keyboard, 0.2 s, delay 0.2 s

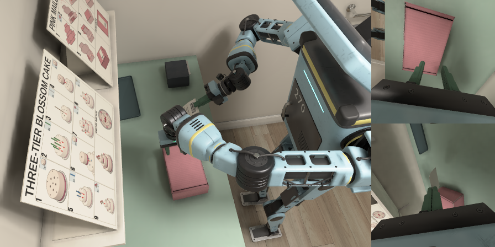R 45 1018 791, -81 55 -19, 54 83 11, 0. L -47 1012 566, -3 100 -1, -97 -3 -23, 42. Base. Camera 1184, 0 83 56, 100 0 0

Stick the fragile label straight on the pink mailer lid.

R> a2 r1 s47 l1 x1
